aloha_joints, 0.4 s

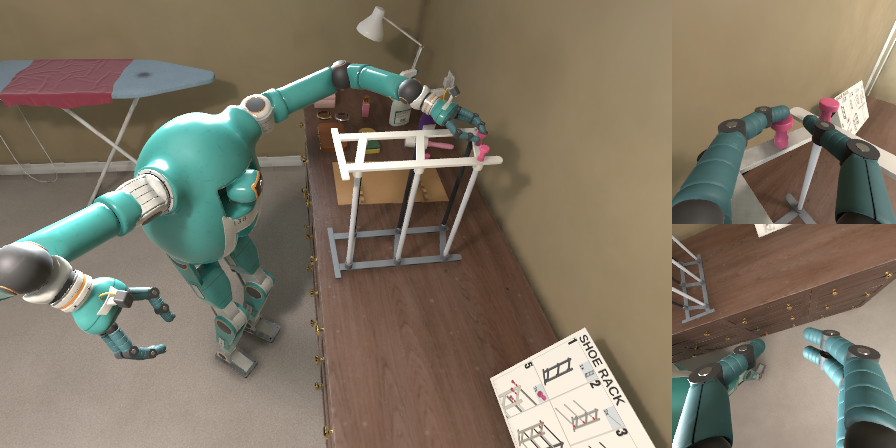R joints -28 99 77 86 117 -97 79, 363 -512 446, 49 31 -81, 35 -93 -13, 42, tips 0 -30 146, 12 29 146, -12 29 146. L joints 92 83 -63 87 -117 28 -54, 709 362 473, 97 -16 -19, -17 -99 -4, 30, tips 0 30 146, 12 -2 145, -12 -32 147. Torso joints 471. Base. Camera 777 -698 1105, -29 63 -72, 89 46 4
[1.605, 1.456, -1.103, 1.518, -2.043, 0.495, -0.948, 0.24, 0.000, 0.030, 0.146, 0.012, -0.002, 0.145, -0.012, -0.032, 0.147, -0.496, 1.723, 1.352, 1.497, 2.048, -1.693, 1.387, 0.33, 0.000, -0.030, 0.146, 0.012, 0.029, 0.146, -0.012, 0.029, 0.146, 0.471, 0.000, 0.000, 0.000]

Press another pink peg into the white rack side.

[1.588, 1.565, -1.078, 1.631, -2.015, 0.518, -0.921, 0.24, 0.000, 0.031, 0.145, 0.012, -0.003, 0.145, -0.012, -0.032, 0.147, -0.496, 1.722, 1.353, 1.497, 2.048, -1.694, 1.388, 0.33, 0.000, -0.030, 0.146, 0.012, 0.029, 0.146, -0.012, 0.029, 0.146, 0.471, 0.000, 0.000, 0.000]
